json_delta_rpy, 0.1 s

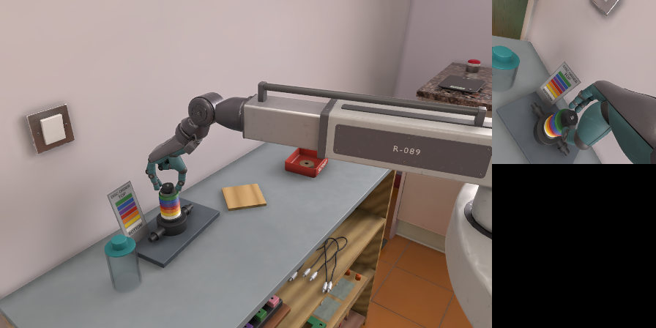R 776 -37 1006, -1 -1 -100, 99 11 -1, 38, tips 15 21 122, 23 74 123, 7 74 123, -9 31 76, -18 31 68. Base. Camera 328 713 1535, 27 -83 -48, -95 -31 -1

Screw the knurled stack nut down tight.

{"arm": {"position": {"x": 0.5, "y": 0.2, "z": 0.1}, "rotation": {"roll": 0.0, "pitch": -0.1, "yaw": 11.4}, "grip": 0.41, "little": {"little_x": -0.2, "little_y": 0.4, "little_z": 1.1}}}
